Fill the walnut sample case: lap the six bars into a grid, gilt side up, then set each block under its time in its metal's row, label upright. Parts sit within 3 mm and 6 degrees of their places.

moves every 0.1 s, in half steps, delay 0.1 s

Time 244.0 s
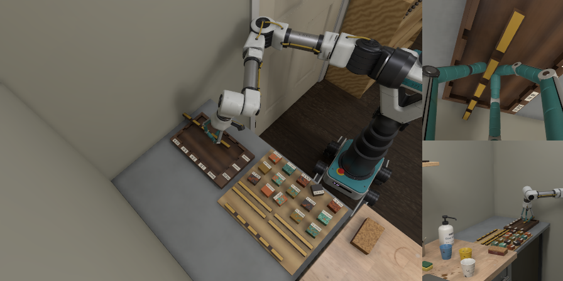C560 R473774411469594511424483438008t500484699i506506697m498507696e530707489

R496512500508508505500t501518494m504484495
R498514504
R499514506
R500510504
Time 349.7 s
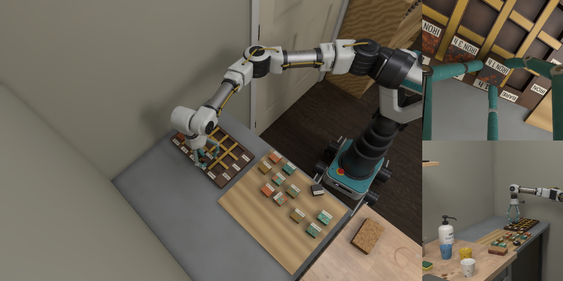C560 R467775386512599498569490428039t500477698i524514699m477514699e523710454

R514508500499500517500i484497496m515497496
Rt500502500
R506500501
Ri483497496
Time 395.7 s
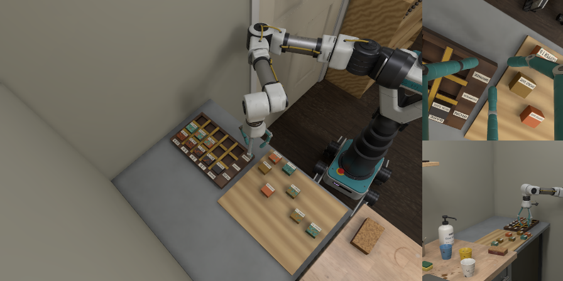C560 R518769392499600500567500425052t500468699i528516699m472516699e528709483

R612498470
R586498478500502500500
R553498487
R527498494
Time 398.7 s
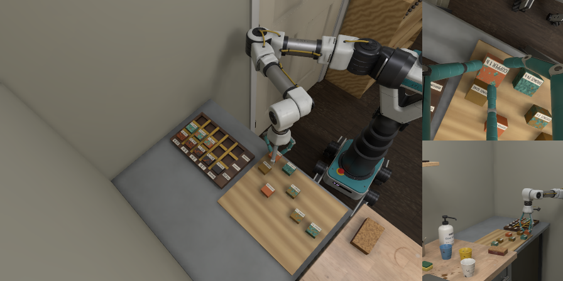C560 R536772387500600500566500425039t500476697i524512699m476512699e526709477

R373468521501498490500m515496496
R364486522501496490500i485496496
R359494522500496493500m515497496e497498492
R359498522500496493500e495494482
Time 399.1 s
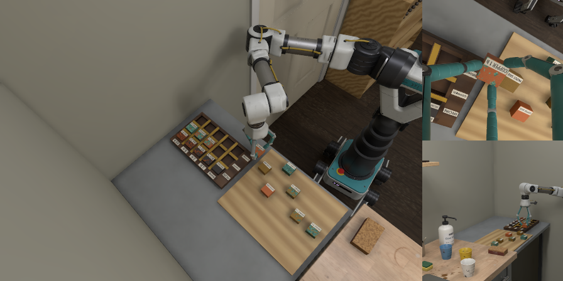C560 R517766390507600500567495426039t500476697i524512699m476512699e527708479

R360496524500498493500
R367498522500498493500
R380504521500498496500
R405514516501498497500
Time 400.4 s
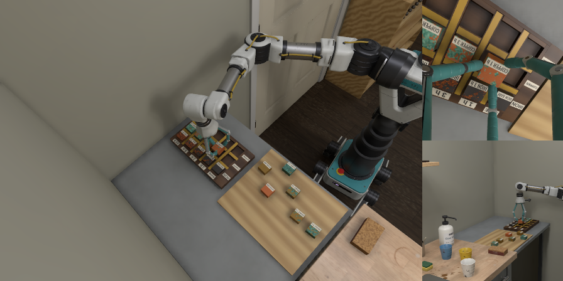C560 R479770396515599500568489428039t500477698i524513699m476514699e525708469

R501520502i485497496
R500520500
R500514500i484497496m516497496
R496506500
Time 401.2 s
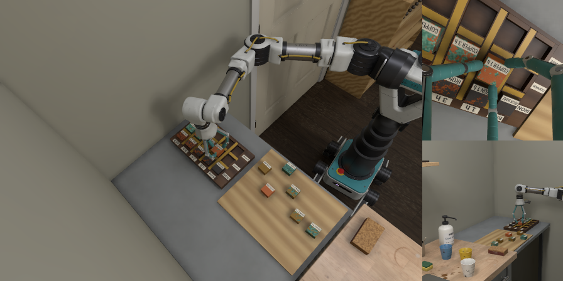C560 R477774396515599499567489427039t500477698i524514699m476514699e525710469

R514510500500500522500t500502500m516497496
R517512501500498522500
R514508500499500517500
R510504501
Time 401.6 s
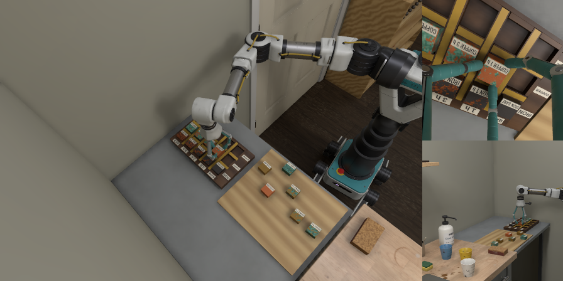C560 R478776396505600500568496427039t500477698i524514699m476514699e526711474

Ri484497496
Rt500502499
hold
hold
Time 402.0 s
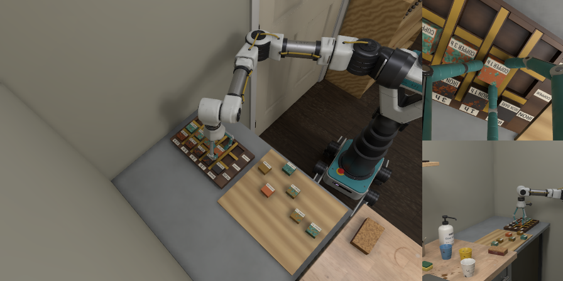C560 R479777396501600499568499427039t500477698i524514699m476514699e526711476

Rt500501500i492499498m508499498
Rt500500501i500500501m500500501
Rt500499500i501500500m499500500
Rt500498500i501501500m499501500
R504498500t500497500i501501500m499501500
Rt500497500i502502500m498502500
hold
Ri501501500
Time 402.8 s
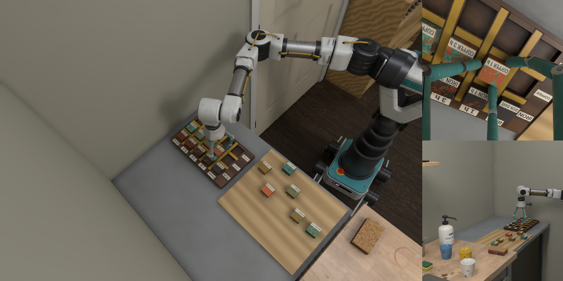C560 R479777396501600499568499427046t500473698i527515699m474515699e526711476

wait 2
R504496500
R507494496
R512482492
R515464490
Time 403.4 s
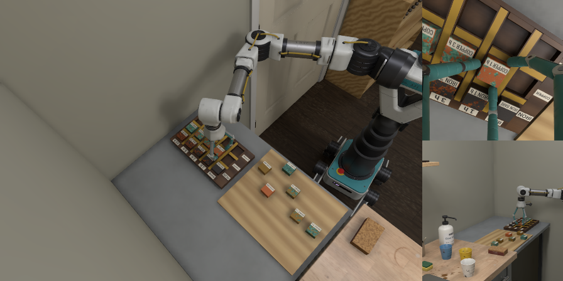C560 R479777396501600499568499427048t500472698i528516699m473516699e526711476

R531452475
R560454449t500498500m501499500e494484473
R586466423t500497501m500499500e492484458
R602478410501502502500t500497501m499500500e491488449
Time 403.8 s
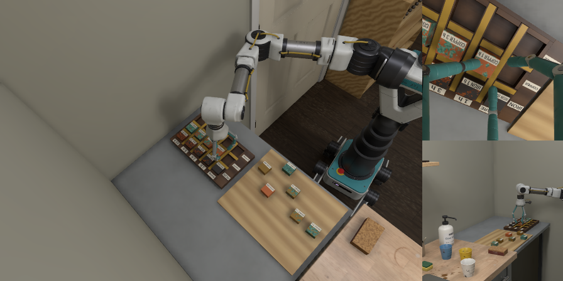C560 R484771392501600499568499427048t500472698i528516699m473516699e526710474

R607488407t500498501e491492442
R608494406500504500500e491496434
R608496406t500499500e493494431
R608498406
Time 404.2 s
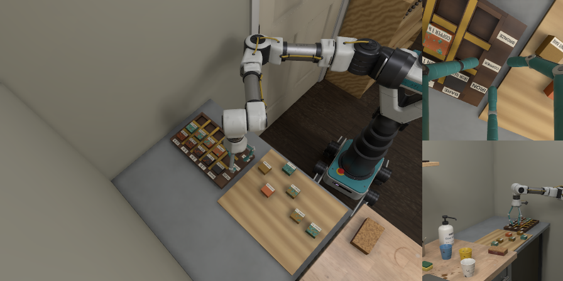C560 R500769376499600500567500426051t500468699i528516699m472516699e524707464

R603498409500502500500
R599498414
R586498423
R571498437499502498500e503494443
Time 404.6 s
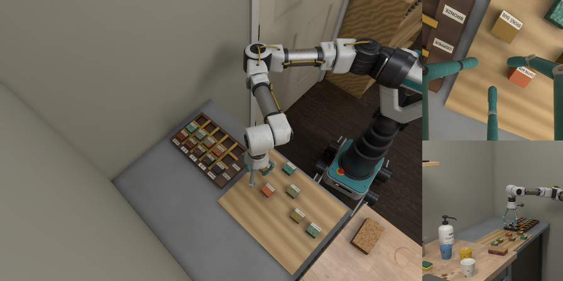C560 R518769360499600500566501425051t500468699i528516699m472516699e523707451

R551498457
hold
hold
hold
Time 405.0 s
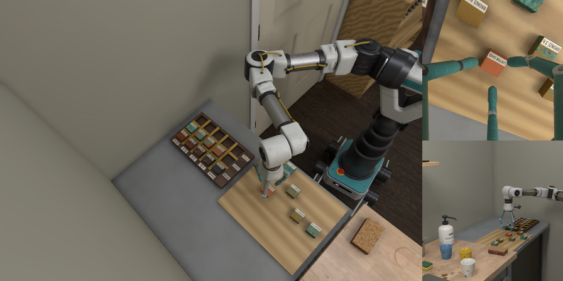C560 R527769351500600500565500424051t500468699i528516699m472516699e524706443

hold
R504518500t500498500i502501500m498501500
R504538500
R503546501
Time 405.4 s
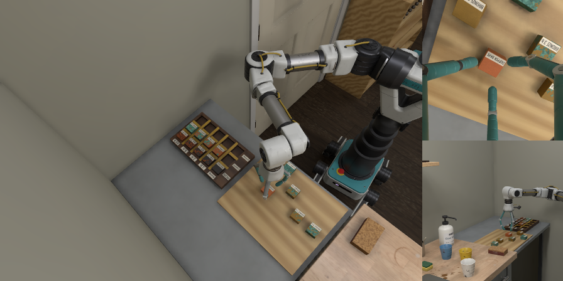C560 R527771351500600500565500424054t500467699i529516699m471517699e524706443

R503538501
R504528502
R503518501
R503510501
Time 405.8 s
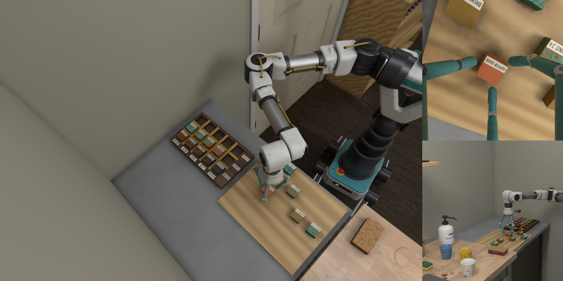C560 R527777351500600500565500424055t500466699i529517699m470517699e524709443

hold
hold
hold
Rt500502500i498499500m502499500
Rt500508500i493496500m507496500
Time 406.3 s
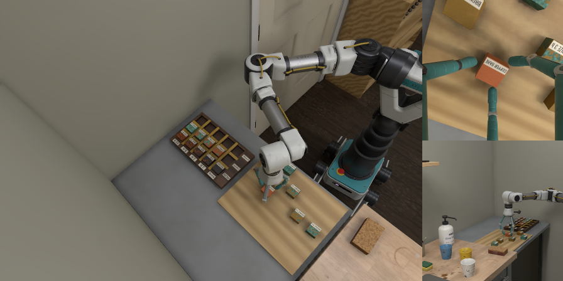C560 R527778351500600500565500424055t500466699i529517699m470517699e524710443

Rt500502500i499499500m501500500
Rt500505499i493496499m506497499
Rt500508498i489494497m511494497
Rt500511497i485492496m515492496
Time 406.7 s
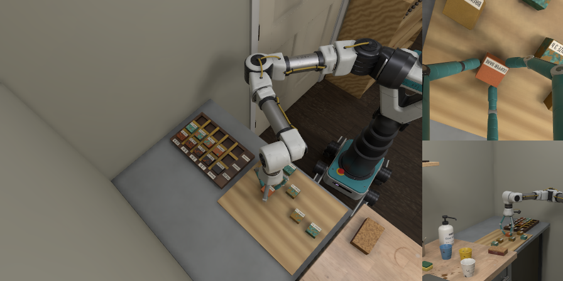C560 R527778351500600500565500424044t500473699i525514699m475514699e524710443

hold
hold
R503494501t500505499i486494496m514494497
R503472501
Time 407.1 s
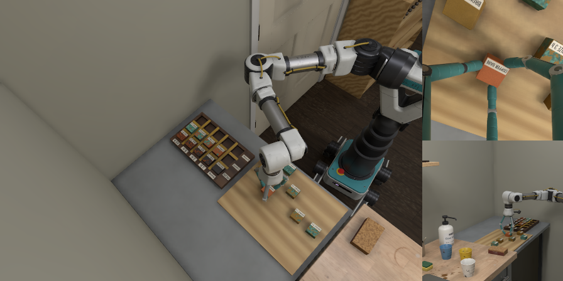C560 R527778351500600500565500424039t500476698i524512699m476513698e524710443

R498448504m514495497
R472432527501498497500i485495496
R439432554500498493500
R409450580501496490500e497486573
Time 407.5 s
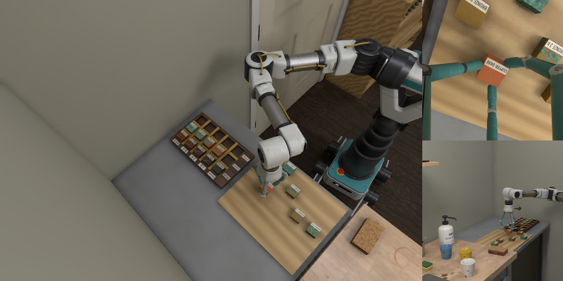C560 R525771353501600500566499425039t500476698i524512699m476513699e524708444

R395470595500496488500
R388486599500496488500
R386494600500496488500
R391500597501496490500i485496496m515496496
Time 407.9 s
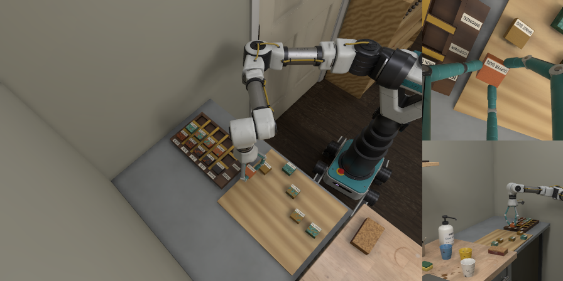C560 R507766369508600500567494426039t500476698i524512699m476513699e523706457

R401504590501496490500e503504538
R424512571
R447518551500498496500
R474516526
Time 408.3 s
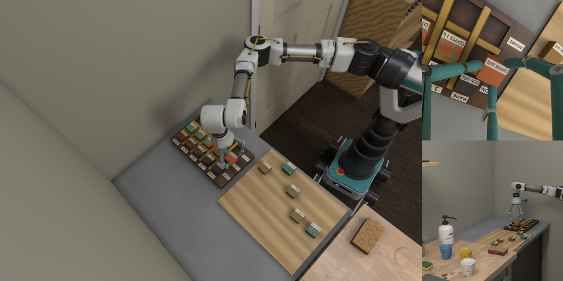C560 R491767383514599500568490428039t500476698i524513699m476513699e524707464

Ri484496496
R499500503501500502500m516496496
hold
Rt500504499i485496496
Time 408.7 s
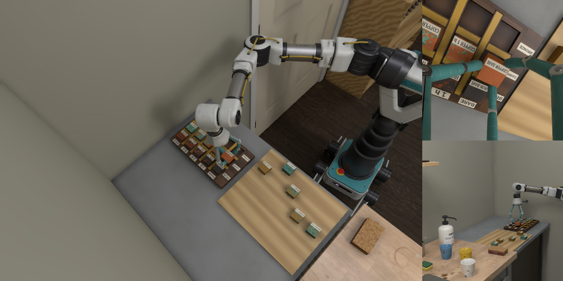C560 R489769386515599500568490428039t500476698i524513699m476513699e524708466

Rm515496496
R503502501500502500500
R501514502497504499500t500504500
R501522502496504498500m516496496
R501520502i484497496
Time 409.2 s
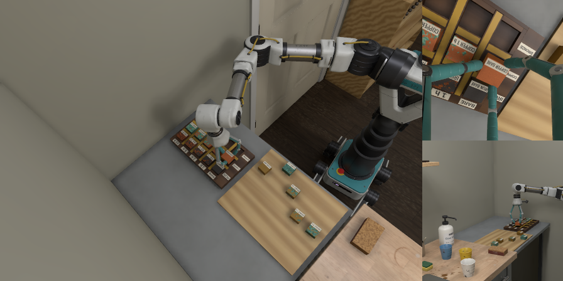C560 R489770386515599499568490427039t500476698i524513699m476513699e524709466

R500514500
R496506500t500503499i485497496m515497496
R496502500
R498502501499500503500m516497496
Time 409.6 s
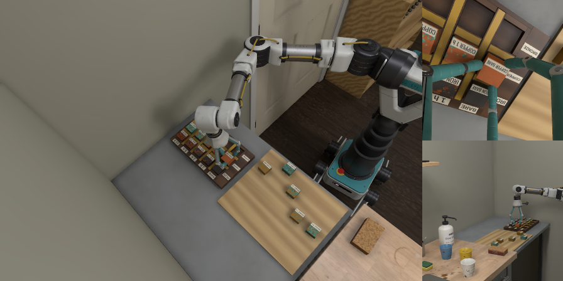C560 R488774386516599498567488427039t500476698i524513699m476514699e524710466

R504504500501500509500i484497496
R512508500501500516500i484497496m517496495
R516512499500500522500m516496496
R517512501500500522500
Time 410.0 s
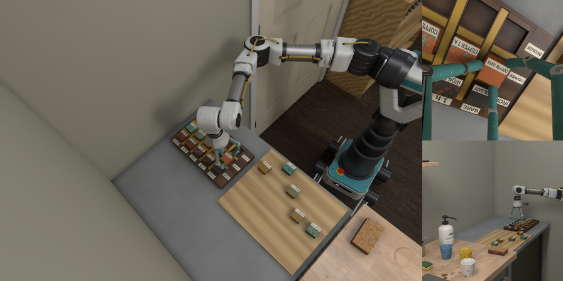C560 R488775386512599498567491427039t500477698i524513699m476514699e524710468

R513508501499500517500m515496496
R510504501
hold
hold
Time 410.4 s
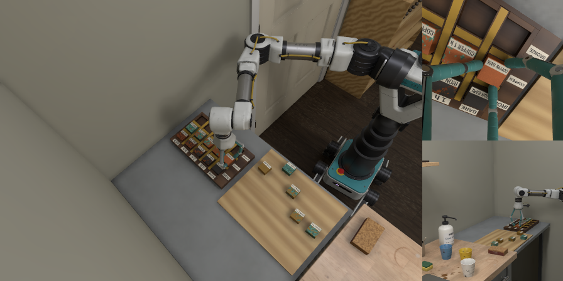C560 R489777386501600498568498427040t500477698i524513699m476514699e525711471

hold
Rt500501499i488498497m512497497
Rt500501500i496499499m504499499
Rt500499500i501500500m499500500
Rt500499500i501501500m499501500
Rt500498500i501501500m499501500
Rt500497500i502502500m499502500
Rm498502500
hold
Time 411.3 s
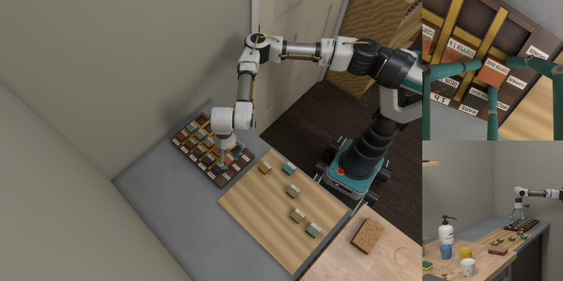C560 R489777386501600498568498427046t500473698i527515699m474516699e525711472

hold
R506496498
R509490496
R517472494500510500500
R531452492500524500500t500497500m500499500
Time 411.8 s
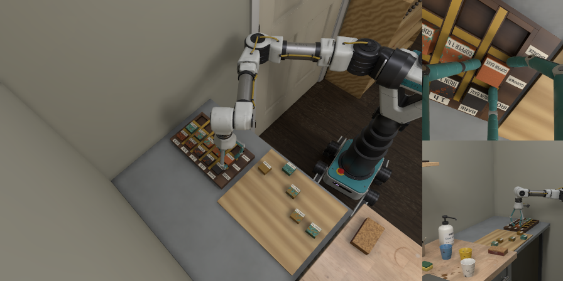C560 R489777385501600498568498427048t500472698i527515699m472517699e525711472

R570448486500556500500t500497501
R614458481502584499500e502486506
R646474475502606499500t500499501e501488502
R661486472503614498500e500488496
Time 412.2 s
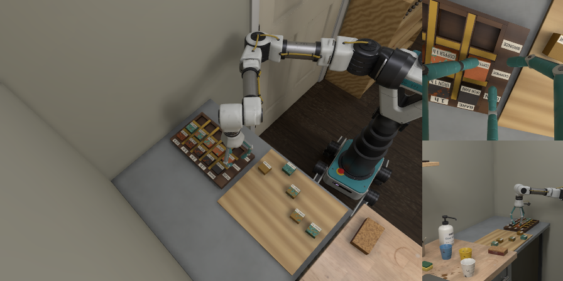C560 R499770383500600498546498411050t500469699i527515699m472516699e525709472

R662494471502616499500
R662496471502616499500m500500501
R656498473501612497500t500499500
R644498476501604497500
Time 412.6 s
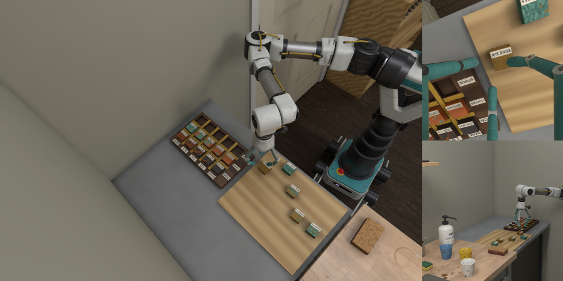C560 R526769378499600499481499402051t500468699i527515699m472516699e525707470

R620500479501588497500i501501501e496490460
R593500485501568497500e497490466
R558498491501542497500e499494479
Re499498496
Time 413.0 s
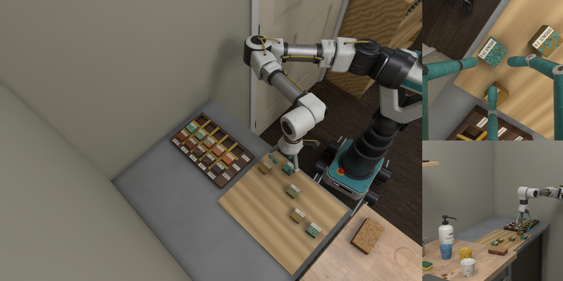C560 R547769374499600500433499425052t500467699i528516700m472516700e524706462

hold
hold
hold
hold
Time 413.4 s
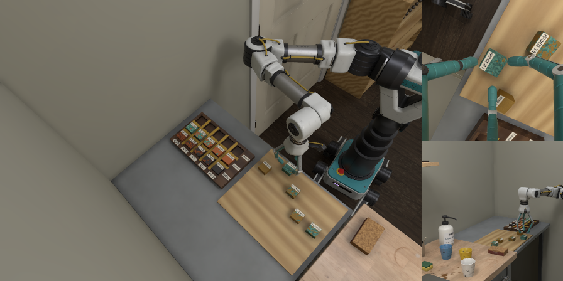C560 R550769374500600500427500432052t500467699i529516700m472516700e524705461

hold
R504520500t500498500i501501500m498501500
R504540500
R504546500
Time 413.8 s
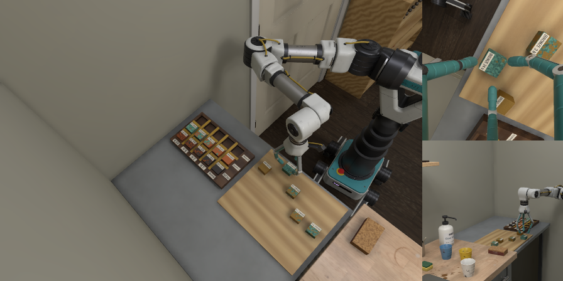C560 R550771373500600500427500432054t500466699i529517700m471516700e524705461

R503538501
R503526501
R503520501
hold
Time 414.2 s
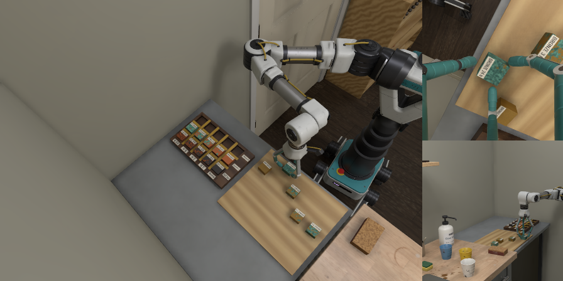C560 R550777373500600500427500432055t500466699i529517700m470517700e523708461

hold
hold
hold
Rt500505500i495497500m505497500
Rt500511500i490494500m510495500
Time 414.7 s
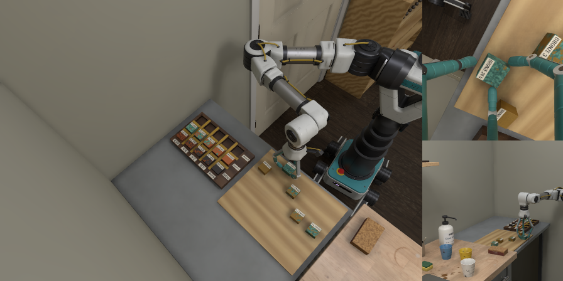C560 R550778373500600500427500432055t500466699i529517700m470517700e523709461

Rt500503500i495497499m505497499
Rt500506498i491495497m509495497
Rt500508497i486492495m514492495
R503498501
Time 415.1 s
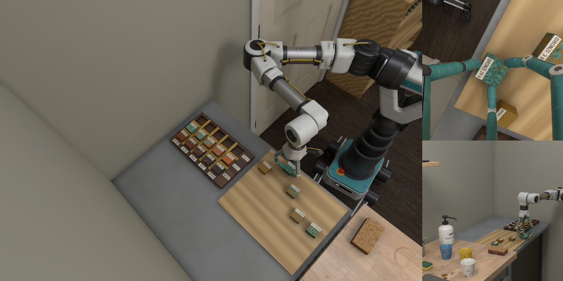C560 R550778373500600500427500432041t500474698i524513699m475513699e523709461

R503484501i486494496
R503458501
R484436513m514495497
R450430537500500504500
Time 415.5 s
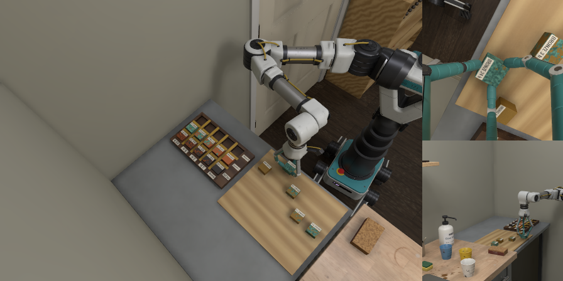C560 R550775373500600500427500432040t500475698i524512699m476512699e523708461

R414442563e513488579
R389462582502500506500e518498605
R377480589502500506500
R372492593500500507500
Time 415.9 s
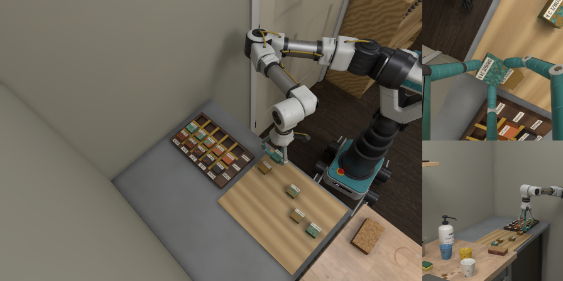C560 R535766384498600500427498432040t500475698i524512699m476512699e525706472

R372496593500498507500
R372498593501498509500
R372496593
R372498593503500508500
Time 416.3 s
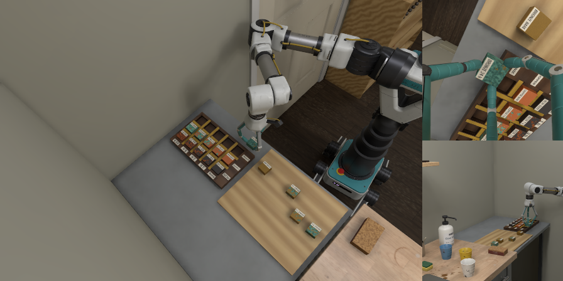C560 R513766400495600499428496431040t500475698i524512699m476512699e530709488

R372496593501500509500
R372496593501500509500
R372496593501500509500
R371498591501500509500
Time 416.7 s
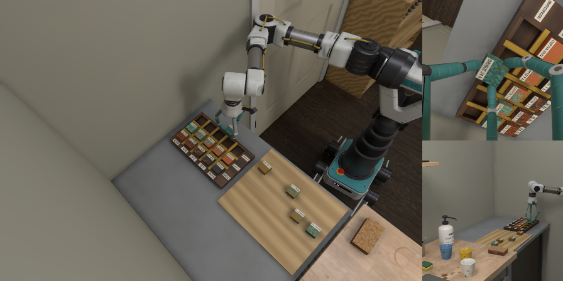C560 R490766415491600500428493431040t500475698i524512699m476512699e534711497

R377500589501498509500t500506499i485495496
R384502585
R400506574500500507500
R426516555502500506500m515495496
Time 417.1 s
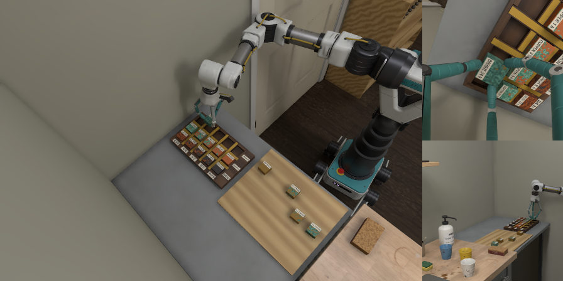C560 R468767431488599500429491430040t500475698i524513699m476512699e536711500

R454518535
hold
R494502506
R501498502499500503500
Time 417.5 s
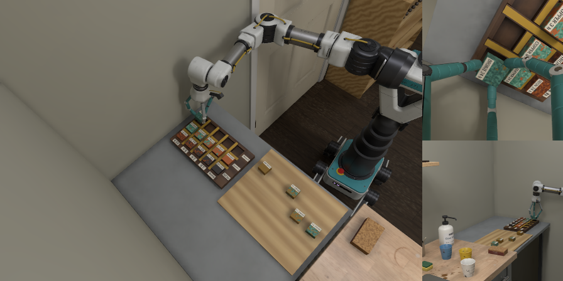C560 R460770436486599501429490430040t500475698i524513699m476513699e536712500

hold
hold
R504508499501500502500
R503518498
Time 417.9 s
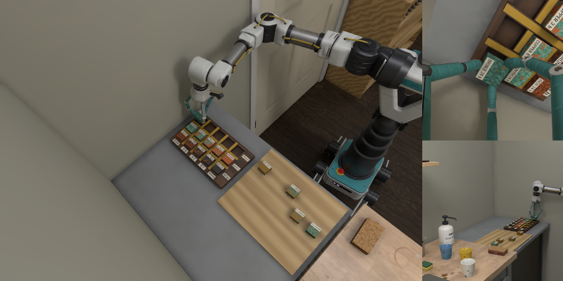C560 R460770437485599500429490430040t500475698i524513699m476513699e536712501

R504522500
R504518500
R510510501
R512504500
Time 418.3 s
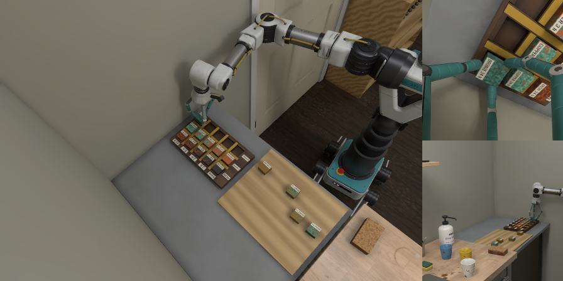C560 R460774436485599501429490430040t500475698i524513699m476513699e536712501

R510502501
R504504500500500496500t500505499i485495496m516496496
R498508501500500488500
R493510500501500480500
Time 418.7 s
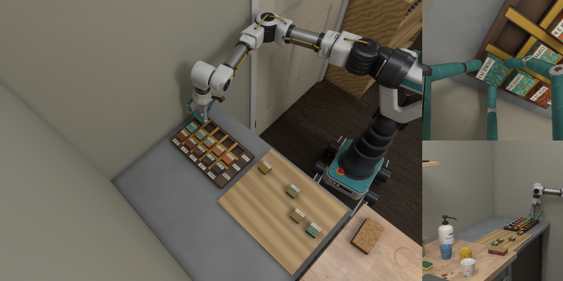C560 R461775436486599501429490430040t500475698i523513699m476513699e537712502

R491512501500500478500
R491510501500500481500
R496504500500500488500
Ri485495496
